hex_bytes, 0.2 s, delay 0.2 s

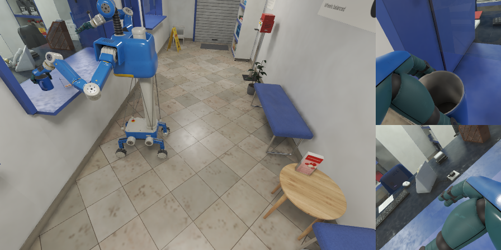R -955 393 1673, -62 35 -70, -64 28 71, 96, tips 15 -12 123, 21 106 124, 4 106 125. L -1016 595 1127, -37 87 32, 71 4 71, 72, tips 15 0 126, 21 -87 126, 5 -88 126. Base. Camera 1665, 3 66 75, 100 -4 0

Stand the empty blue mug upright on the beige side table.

8017FC8048008008000008008008008008008008008008007FC7FC80080080080065F8008008008008008008008008006E59CA908
